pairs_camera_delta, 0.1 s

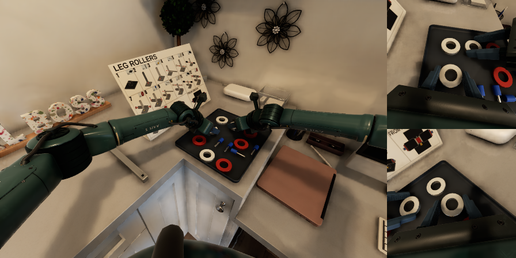R 183 -20 678, -25 9 96, 94 -23 27, 53. L 75 -4 662, 55 21 81, 66 49 -57, 52. Base. Head -7 40. Camera 442, 0 -77 -64

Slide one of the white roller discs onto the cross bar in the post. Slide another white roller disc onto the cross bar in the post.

R: position x=+0 y=-10 z=-8 rotation rx=-0.1 ry=+0.0 rz=+0.0 grip=-10 | L: position x=-1 y=-12 z=-10 rotation rx=-0.5 ry=+0.0 rz=+0.0 grip=-10 | base forward=+0 left=+0 turn_left=+0.0
